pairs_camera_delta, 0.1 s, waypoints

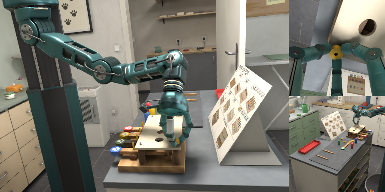R 98 138 754, 10 95 28, 34 -30 89, 20, tips 0 -20 151, 15 8 151, -16 9 152. Base. Camera 466, -10 -96 -28

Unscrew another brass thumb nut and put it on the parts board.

position x=-1 y=-1 z=-1 rotation rx=-4.9 ry=-50.4 rz=-15.2 grip=-14 thumb thumb_x=+0 thumb_y=+7 thumb_z=-2 index index_x=-10 index_y=-6 index_z=-5 middle middle_x=+12 middle_y=-6 middle_z=-6 | base forward=+0 left=+0 turn_left=+0.0
